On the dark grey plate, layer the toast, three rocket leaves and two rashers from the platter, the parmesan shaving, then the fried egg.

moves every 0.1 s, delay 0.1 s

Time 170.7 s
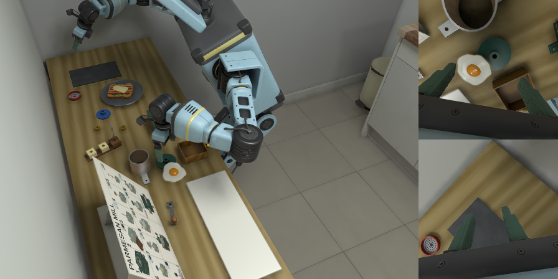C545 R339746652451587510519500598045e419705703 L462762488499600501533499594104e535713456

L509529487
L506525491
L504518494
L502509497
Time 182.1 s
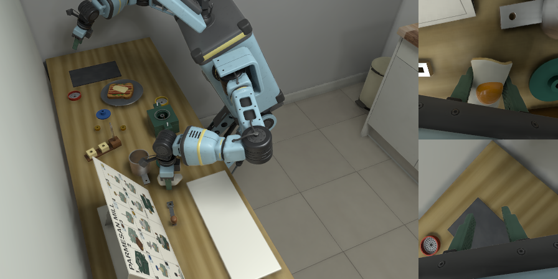C545 R339746652451587510519500598045e419705703 L463783469500600500498500600043e538715456

L500490500
L501487500
L501487500
L500488500
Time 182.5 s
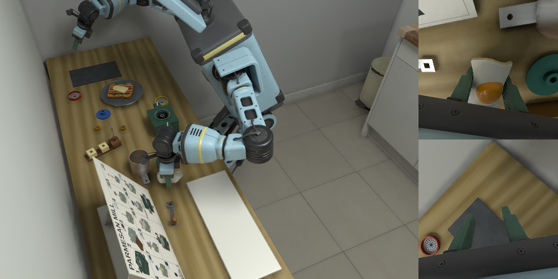C545 R339746652451587510519500598045e419705703 L463778469500600500498500600043e539714457

L500493501
hold
hold
hold
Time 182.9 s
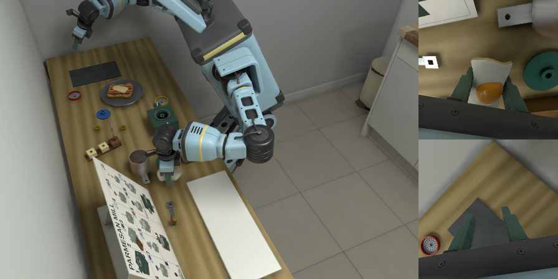C545 R339746652451587510519500598045e419705703 L463776469500600500498500600043e540714457

L499499508500502500500
L499499518500504500500
L499499528500506500500
L499499534500508500500
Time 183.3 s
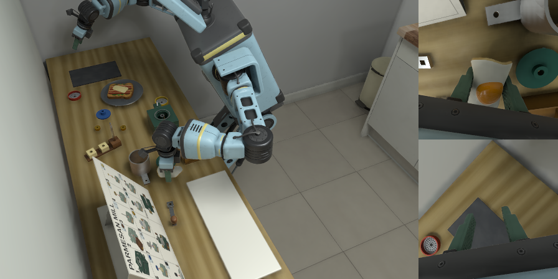C545 R339746652451587510519500598045e419705703 L463776476500600500503500600043e538714456

L497499537500508500500
L495500537500508500500
L492500537500507500500
L489500536500507500500
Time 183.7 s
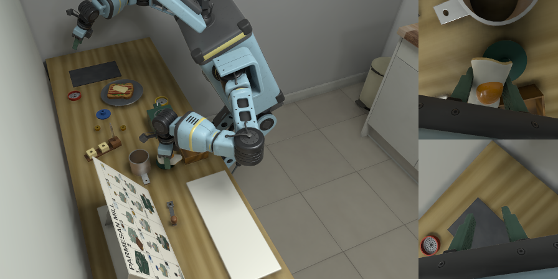C545 R339746652451587510519500598045e419705703 L461776490500600500514500599043e532716456

L486500535501507500500
L483500533501507500500e462506502
L478500529500508500500
L473499525500509500500
